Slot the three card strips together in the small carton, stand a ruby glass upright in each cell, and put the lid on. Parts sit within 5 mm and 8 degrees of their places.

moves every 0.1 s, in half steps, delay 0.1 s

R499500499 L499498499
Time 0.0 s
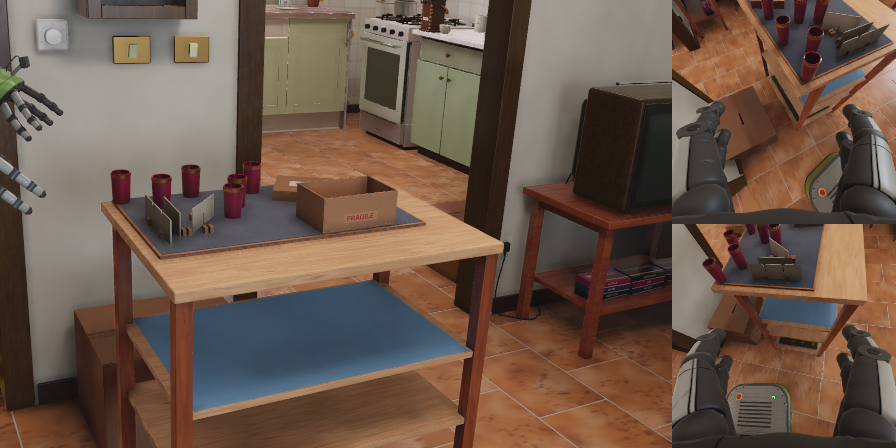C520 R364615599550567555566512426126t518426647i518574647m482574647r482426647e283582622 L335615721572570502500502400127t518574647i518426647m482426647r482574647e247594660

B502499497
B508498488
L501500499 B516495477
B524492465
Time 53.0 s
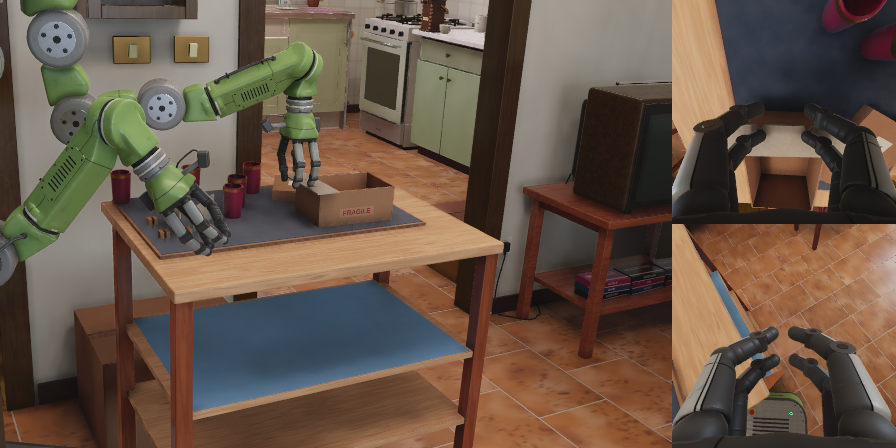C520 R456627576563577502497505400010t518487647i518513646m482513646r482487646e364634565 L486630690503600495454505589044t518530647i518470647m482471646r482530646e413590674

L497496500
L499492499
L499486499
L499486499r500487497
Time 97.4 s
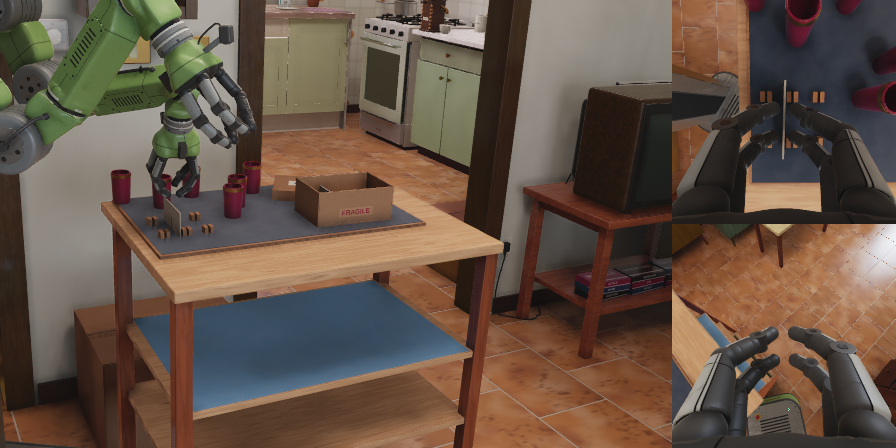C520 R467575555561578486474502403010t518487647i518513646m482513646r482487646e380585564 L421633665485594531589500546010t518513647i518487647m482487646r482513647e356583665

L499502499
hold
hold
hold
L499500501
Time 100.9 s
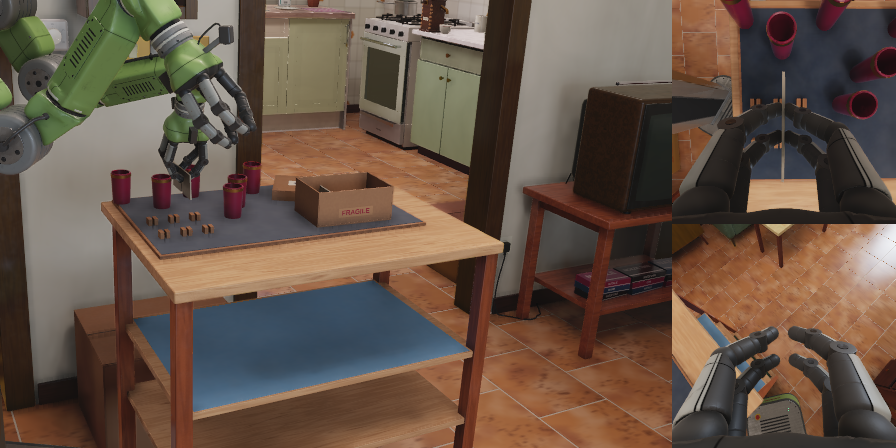C520 R467575555561578486474502403010t518487647i518513646m482513646r482487646e380585564 L426623672484594531589500545000t518505646i518493646m482494646r482506645e361579663

L552452573500504500500
L552454575
L555454578503504500500
L554454580
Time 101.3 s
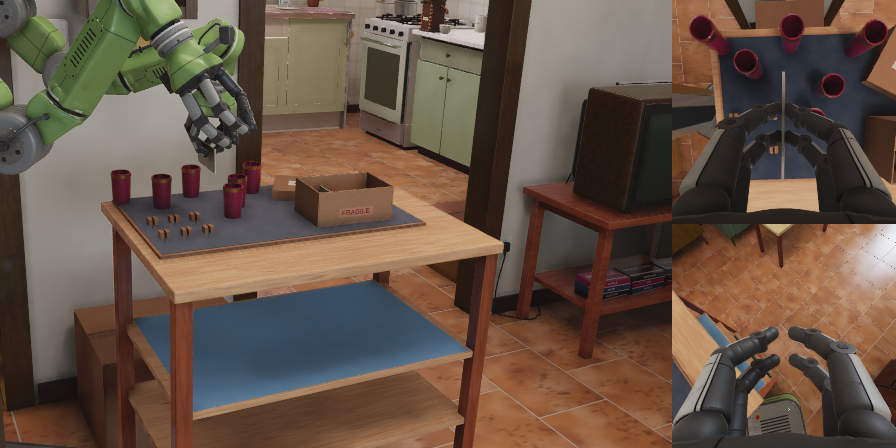C520 R468575555561578486474502403010t518487647i518513646m482513646r482487646e380585564 L438613688485594530590501543000t518505646i518493646m482494646r482506645e373574663

L551454580501504499500
L548454583501506499500
L545454583
L544454584501504499500
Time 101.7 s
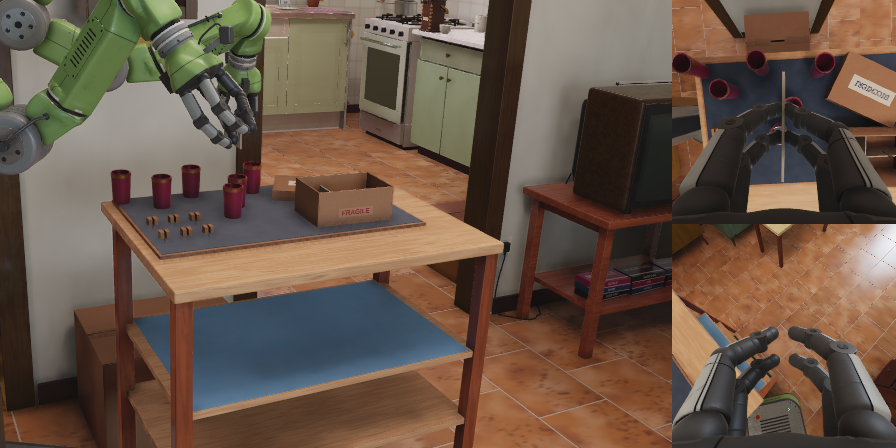C520 R467575555561578486474502403010t518487647i518513646m482513646r482487646e379585564 L449603706485594531592501540000t518505646i518493646m482494646r482506645e388570668

L541454587501504499500
L536454587501506499500
L533454590
L530456590501504496500
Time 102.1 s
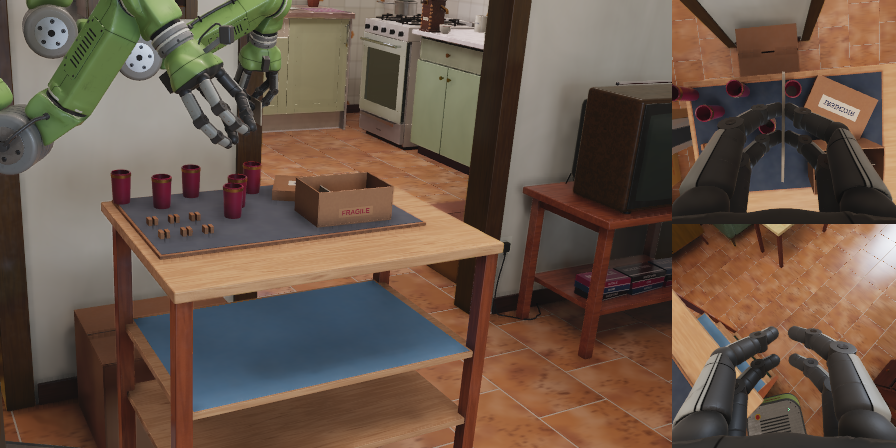C520 R467575555561578486474502403010t518487647i518513646m482513646r482487646e379585564 L458594725486594531593502538000t518505646i518493646m482494646r482506645e402565678

L526456591503506497500
L520456592501506499500
L519456593501504499500
L517456594501504499500
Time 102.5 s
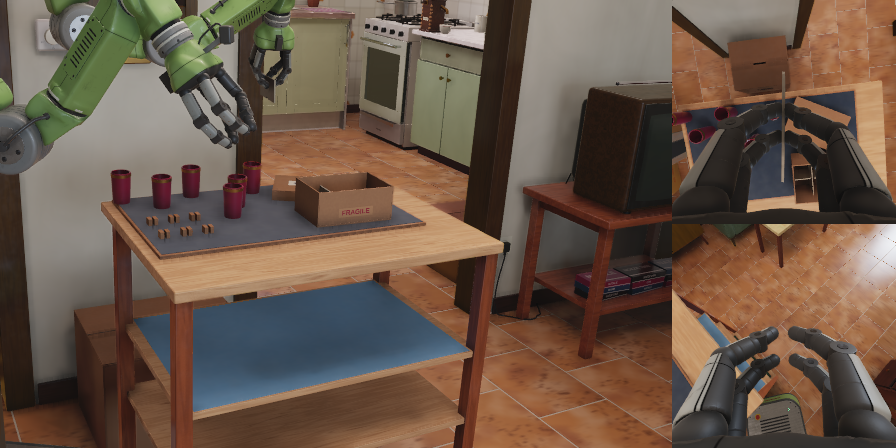C520 R467575555561578486474502403010t518487647i518513646m482513646r482487646e379585564 L464584746487594532594501534000t518505646i518493646m482494646r482506645e412559690

L517456594501504499500
L516458590503504497500
L514462580503504497500
L511470558501504499500
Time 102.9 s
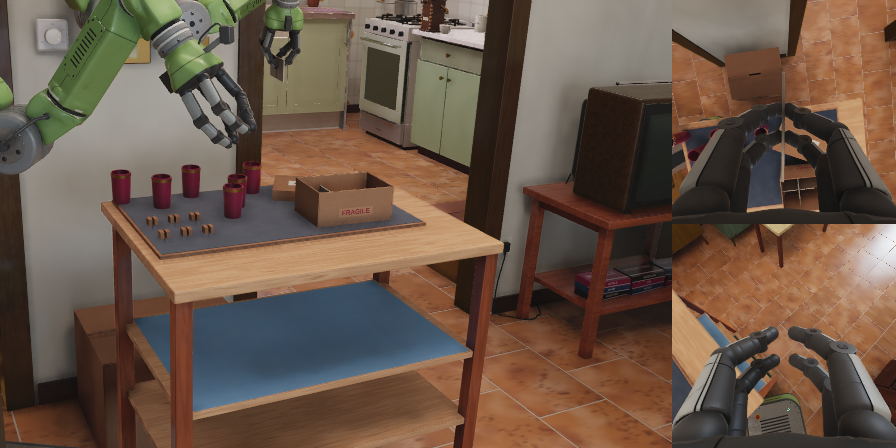C520 R468575555561578486474502403010t518487647i518513646m482513646r482487646e379585564 L468576767488594532595501532000t518505646i518493646m482494646r482506645e420549704

L506480534
L503490514
Le489464492
L499498496501502499500
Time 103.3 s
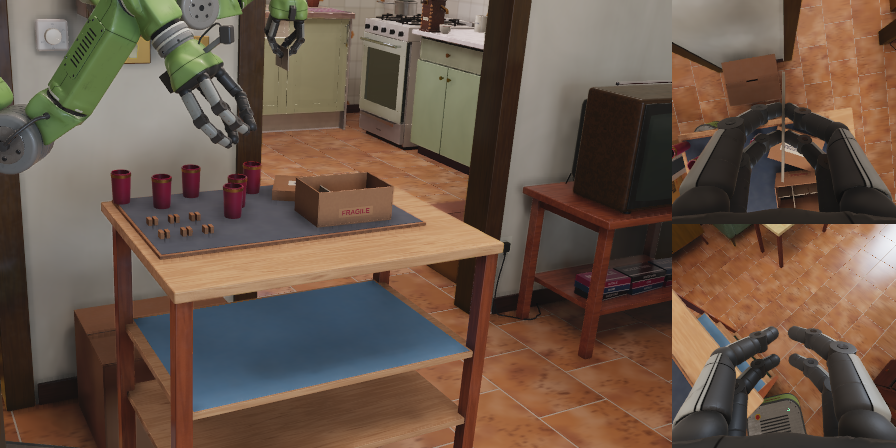C520 R467575555561578486474502403010t518487647i518513646m482513646r482487646e379585564 L470571777489594532595501531000t518505646i518493646m482494646r482506645e422542710

hold
L497498497501500499500
Lt500478486i500535476e491460492
Le493458490
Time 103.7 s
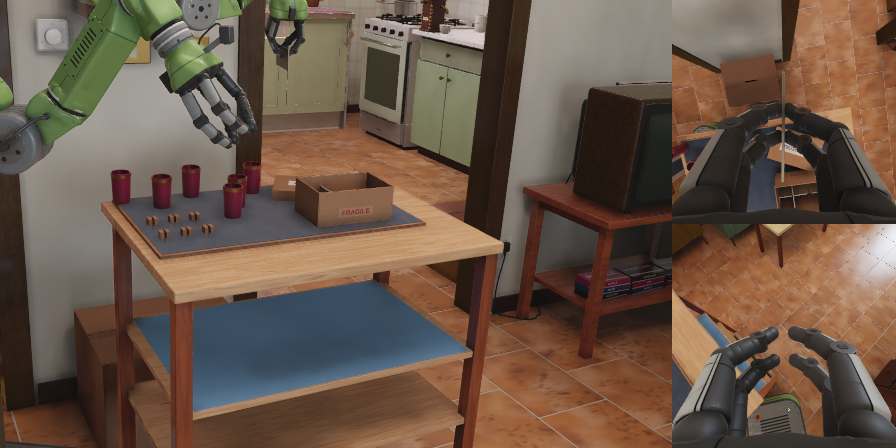C520 R467575555561578486474502403010t518487647i518513646m482513646r482487646e379585564 L470571776489594533595500530000t518505646i518493646m482494646r482506645e422543710

hold
hold
L499496496
L497496494
Le491458492
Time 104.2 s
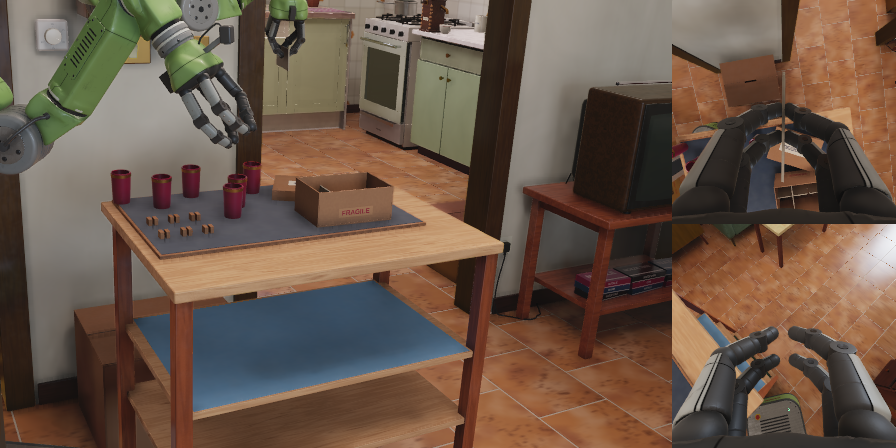C520 R467575555561578486474502403010t518487647i518513646m482513646r482487646e379585564 L470571776490594533595500530000t518505646i518493646m482494646r482506645e422543710

hold
hold
B502497498
B508489493
B517478487
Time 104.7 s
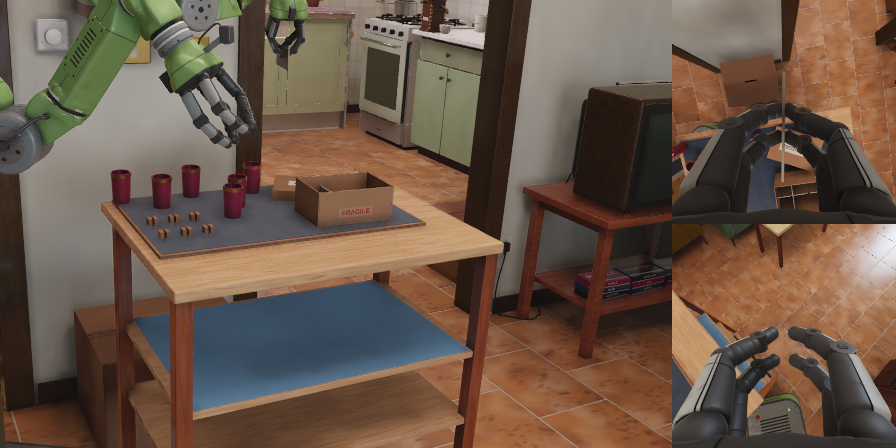C520 R467574555561578485474502403010t518487647i518513646m482513646r482487646e379585563 L470571776490594533595500530000t518505646i518493646m482494646r482506645e422543709

B525467480
B530459475
B534453472
B535452471
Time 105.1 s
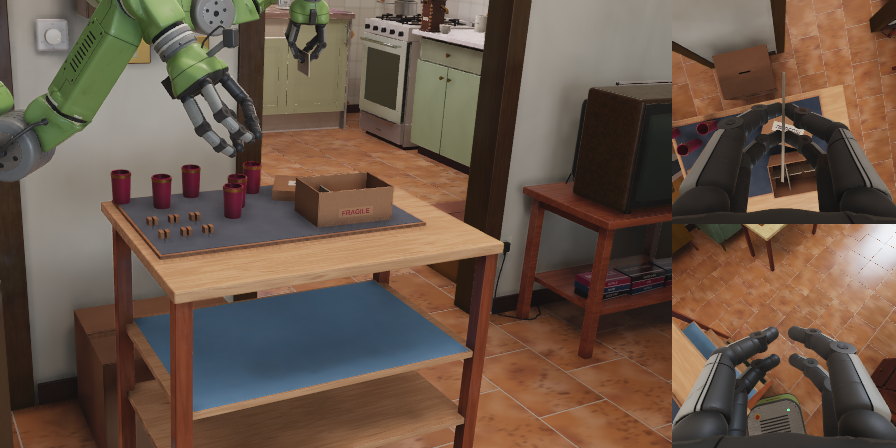C520 R472574535560578482469502405010t518487647i518513646m482513646r482487646e385585547 L488571755492594533597500525000t518505646i518493646m482494646r482506645e436543690

B534453472
Lm500532479r500469480 B530458475
B525466479
B518476484
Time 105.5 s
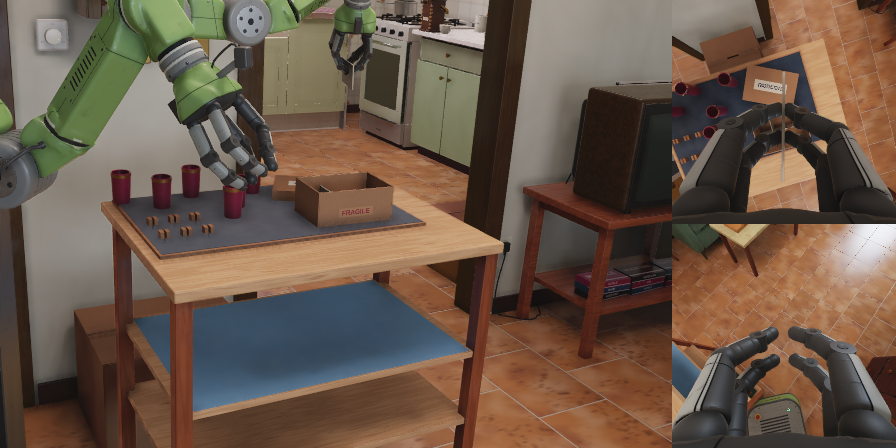C520 R479575500558578477461503408010t518487647i518513646m482513646r482487646e393585523 L513571719494594534599500517000t518505646i518493646m482494646r482506645e456543662

B509487491
hold
hold
hold
